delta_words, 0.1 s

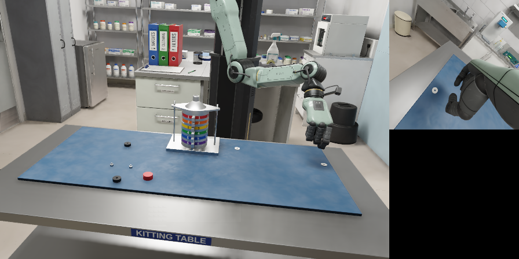R 444 430 940, 0 100 0, -8 0 -100, 12, tips 22 34 128, 23 78 130, 8 52 89, -14 48 80. Base. Camera 510, 2 38 92, 100 -4 0

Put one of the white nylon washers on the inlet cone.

R right 29 down 16 near 8 tipaway 0 open 1t500500500i500501500m500500500r500500500 B500500500
